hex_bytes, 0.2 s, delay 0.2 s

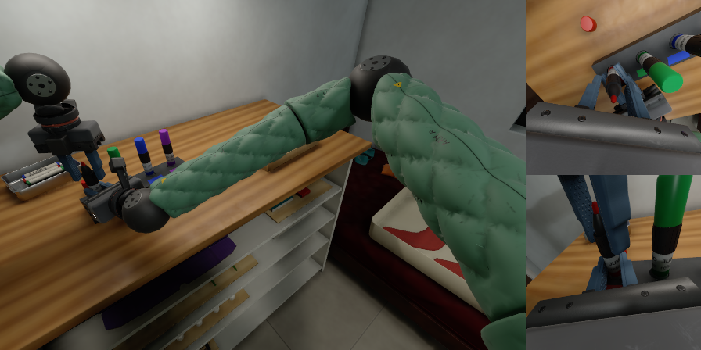R -401 381 454, -84 18 51, 52 0 85, 21. L -398 334 452, 0 100 0, 99 0 13, 40. Base. Camera 438, 0 59 80, 100 -1 0

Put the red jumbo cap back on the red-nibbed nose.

8028027FB800800800FEC8737AB64F7FF80171CA24800800800
